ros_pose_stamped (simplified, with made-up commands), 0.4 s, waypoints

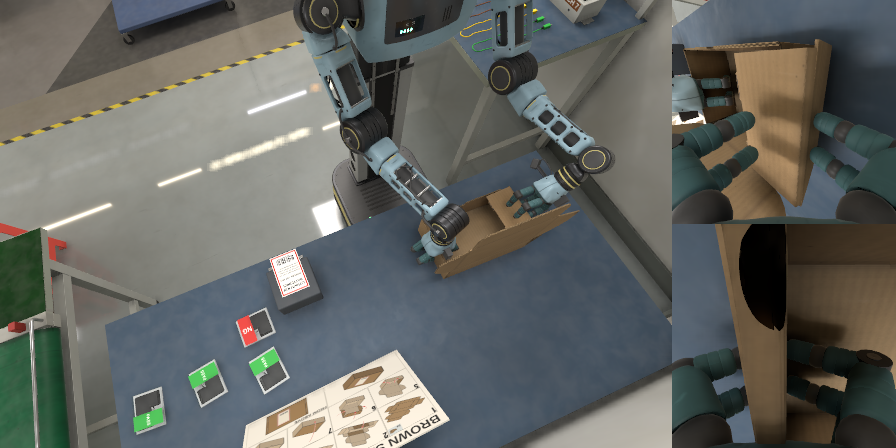R 528 -112 800, 0 0 -100, 1 100 0, 6, tips 19 -14 109, 19 7 108, -19 7 108, -19 -15 109. L 528 125 875, 0 -66 -75, 2 75 -66, 48, tips 19 32 116, 19 -32 116, -19 -32 116, -19 32 116. Base. Camera 764 -430 1811, -39 9 -92, 37 93 -7
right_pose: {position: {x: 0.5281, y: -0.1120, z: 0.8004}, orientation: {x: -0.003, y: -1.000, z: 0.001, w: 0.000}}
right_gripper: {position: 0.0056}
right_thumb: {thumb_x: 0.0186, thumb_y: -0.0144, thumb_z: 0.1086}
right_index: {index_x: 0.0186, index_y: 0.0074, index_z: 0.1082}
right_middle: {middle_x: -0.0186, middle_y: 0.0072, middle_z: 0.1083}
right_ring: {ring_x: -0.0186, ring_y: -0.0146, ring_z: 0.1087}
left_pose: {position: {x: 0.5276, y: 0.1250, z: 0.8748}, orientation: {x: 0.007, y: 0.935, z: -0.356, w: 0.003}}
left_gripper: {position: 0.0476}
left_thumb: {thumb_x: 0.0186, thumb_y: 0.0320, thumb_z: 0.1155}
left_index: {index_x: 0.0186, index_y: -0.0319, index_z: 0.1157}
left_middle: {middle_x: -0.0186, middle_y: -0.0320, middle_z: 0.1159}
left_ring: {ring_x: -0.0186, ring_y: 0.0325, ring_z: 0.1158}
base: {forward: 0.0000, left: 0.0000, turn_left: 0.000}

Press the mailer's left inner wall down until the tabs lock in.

right_pose: {position: {x: 0.5271, y: -0.1128, z: 0.7927}, orientation: {x: -0.003, y: -1.000, z: 0.000, w: 0.002}}
right_gripper: {position: 0.0000}
right_thumb: {thumb_x: 0.0186, thumb_y: -0.0049, thumb_z: 0.1019}
right_index: {index_x: 0.0186, index_y: -0.0043, index_z: 0.0985}
right_middle: {middle_x: -0.0186, middle_y: -0.0044, middle_z: 0.0987}
right_ring: {ring_x: -0.0186, ring_y: -0.0011, ring_z: 0.0985}
left_pose: {position: {x: 0.5306, y: 0.1239, z: 0.8728}, orientation: {x: 0.007, y: 0.933, z: -0.360, w: 0.003}}
left_gripper: {position: 0.0480}
left_thumb: {thumb_x: 0.0186, thumb_y: 0.0320, thumb_z: 0.1157}
left_index: {index_x: 0.0186, index_y: -0.0320, index_z: 0.1157}
left_middle: {middle_x: -0.0186, middle_y: -0.0321, middle_z: 0.1161}
left_ring: {ring_x: -0.0186, ring_y: 0.0329, ring_z: 0.1164}
